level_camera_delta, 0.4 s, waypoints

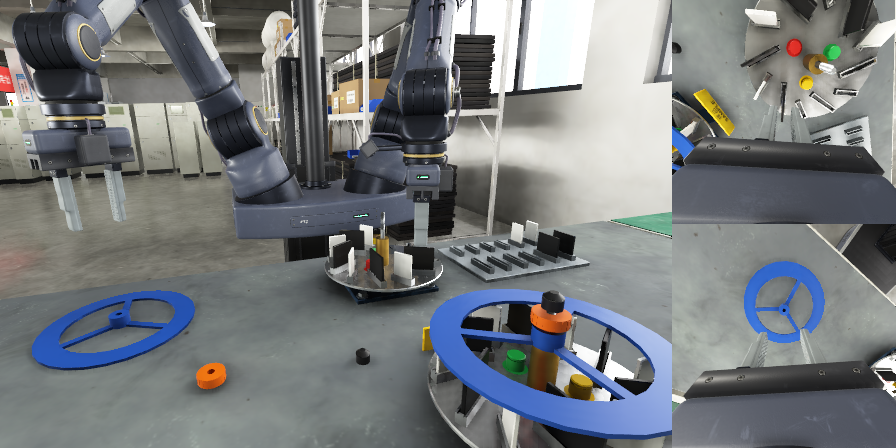R -341 124 499, 0 100 0, 59 0 80, 46. L 135 192 581, 0 100 0, 22 0 98, 19. Base. Camera 296, -1 28 96, 100 3 0

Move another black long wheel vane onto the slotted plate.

R500500500 L606494543500545500500 B500500500
